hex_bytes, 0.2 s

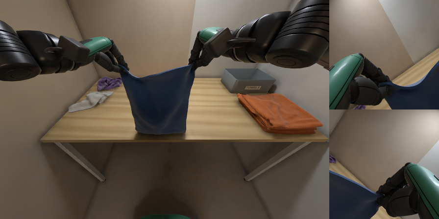R 90 118 343, -20 82 54, -28 -58 77, 0, tips 16 43 123, 23 52 126, 5 47 125, -13 47 122, -28 49 109. L -133 135 346, 30 81 51, -20 58 -79, 0, tips 17 -42 125, 23 -53 127, 6 -50 126, -13 -47 122, -28 -49 110. Base. Head 0 34. Camera 508, 0 66 75, 100 0 0

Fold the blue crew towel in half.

800800800800800800FFF8008008008008008008008008008008008008008008007FF8077FC800800800FFF800800800800800800800800800800800800800800800800800800800800
